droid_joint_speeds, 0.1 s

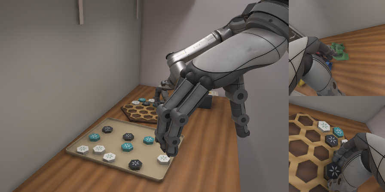R joints -31 93 0 88 -127 53 -87, 340 -767 36, 1 1 -100, 18 -98 -1, 39, tips 14 21 134, 26 77 136, 7 75 135, -11 46 62. L joints 88 41 -64 119 61 -98 92, 613 4 351, 0 0 -100, -100 0 0, 104, tips 9 10 133, 25 -112 135, 6 -113 135, -11 -113 131. Torso joints 776. Base. Camera 793 254 514, -31 -88 -36, -95 32 4

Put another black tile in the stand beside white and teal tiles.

[0.01, -0.01, -0.01, -0.01, 0.00, 0.00, -0.01, 0.61, 0.000, 0.000, 0.000, 0.000, 0.000, 0.000, 0.000, 0.000, 0.000, 0.000, 0.000, 0.000, 0.00, -0.01, 0.00, -0.01, 0.00, 0.00, 0.00, 0.00, 0.000, 0.000, 0.000, 0.000, 0.000, 0.000, 0.000, 0.000, 0.000, 0.000, 0.000, 0.000, 0.000, 0.000, 0.000, 0.00]
